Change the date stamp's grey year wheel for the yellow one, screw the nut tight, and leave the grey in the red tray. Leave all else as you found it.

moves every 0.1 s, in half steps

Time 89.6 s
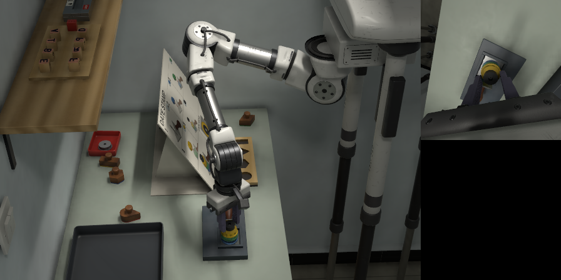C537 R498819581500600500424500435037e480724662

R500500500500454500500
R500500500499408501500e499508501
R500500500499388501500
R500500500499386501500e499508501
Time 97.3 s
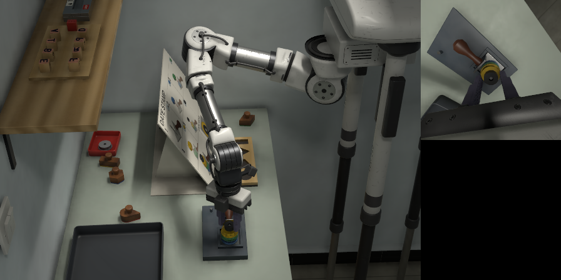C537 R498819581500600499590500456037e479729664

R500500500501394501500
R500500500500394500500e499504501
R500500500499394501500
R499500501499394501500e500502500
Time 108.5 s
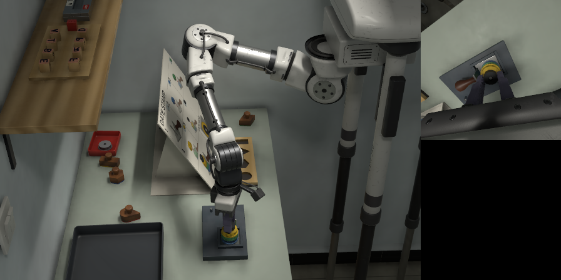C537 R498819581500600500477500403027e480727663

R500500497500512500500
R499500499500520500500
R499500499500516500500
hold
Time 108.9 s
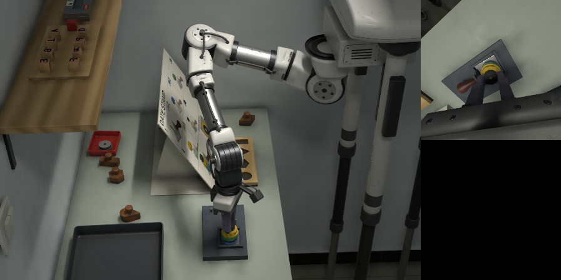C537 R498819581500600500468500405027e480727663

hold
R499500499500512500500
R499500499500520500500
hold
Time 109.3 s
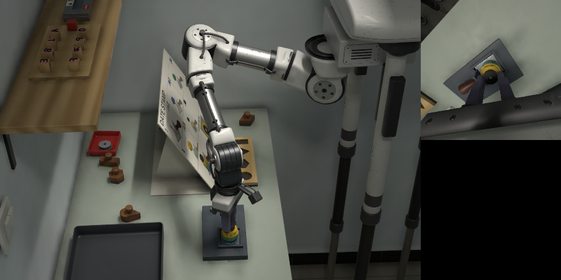C537 R498819581500600500462500408028e480727663

R501500499499508499500
hold
hold
R501500499500504500523
hold
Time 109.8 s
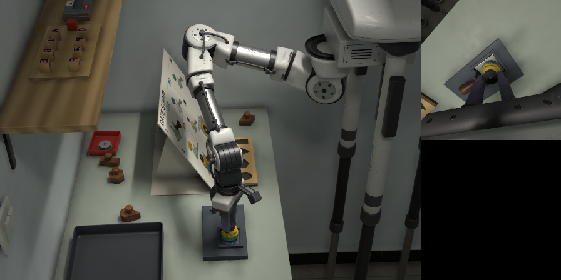C537 R498819581500600500461500408027e480727663

hold
hold
hold
hold
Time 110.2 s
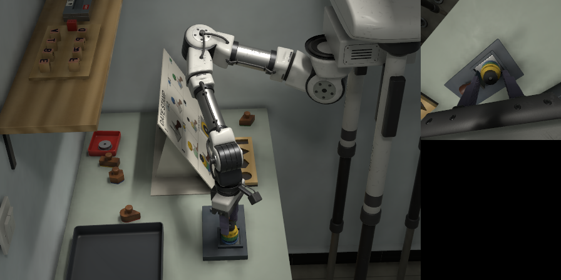C537 R498819581500600500460500408050e480727663

hold
hold
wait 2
R500462494499500501529e507474504
R500426489496500504500e512462513
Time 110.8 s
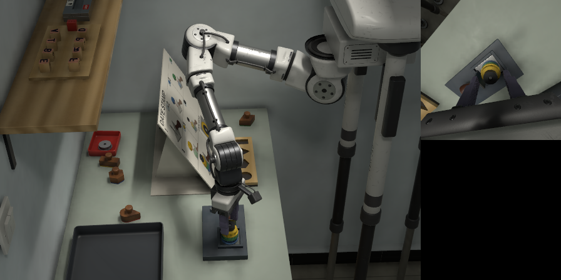C537 R498817581500600499460499409050e480725663

R502412476486500511500e509482524
R503418463477500517500e508490523
R502422456474500519500e504498516
R504424455476500521500e498504510
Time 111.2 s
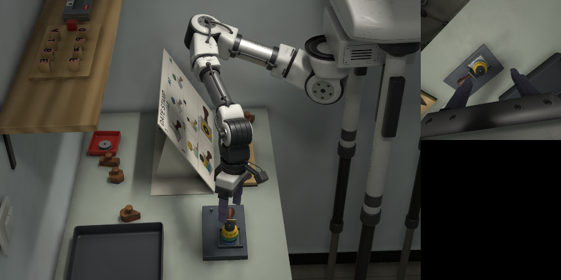C537 R498799574489598486461482410079e482721667

R505430459477500519500
R503442466480500517500
R502466479487500510500
hold
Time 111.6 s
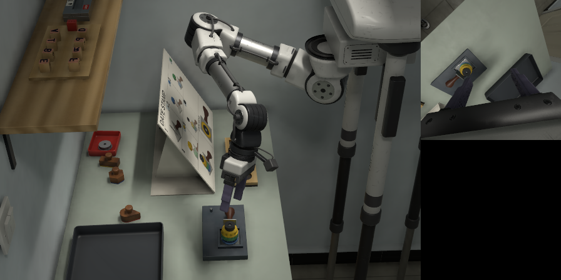C537 R499786567477593472463465414079e483720667

hold
hold
hold
hold
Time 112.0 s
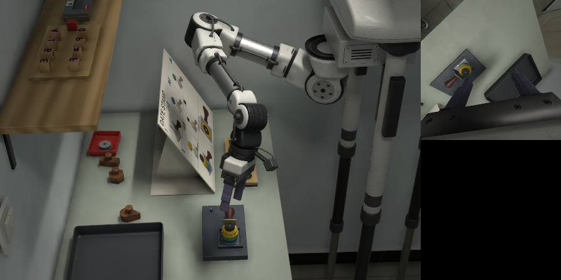C537 R499786566477593472464465414079e483720667

hold
hold
hold
hold
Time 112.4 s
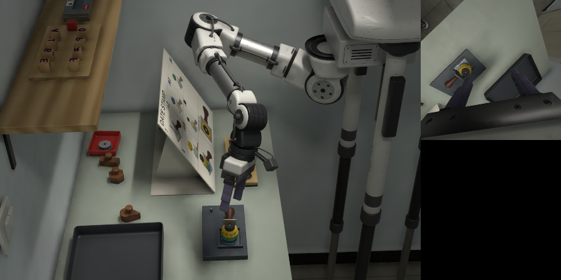C537 R499786566477593472464465414079e483720667

done
